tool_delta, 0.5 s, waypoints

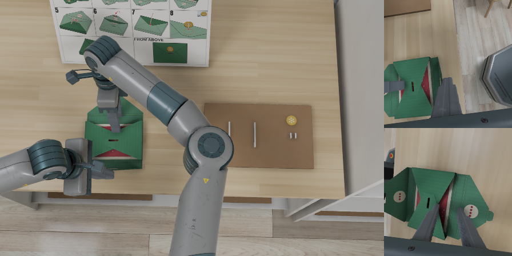R -201 1312 395, 0 94 -34, 0 34 94, 41. L -211 1270 238, 34 94 5, 2 5 -100, 0. Base. Camera 1335, 0 96 27, 100 0 0

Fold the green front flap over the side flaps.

R500502507501500500501 L483488547501500500500 B500500500
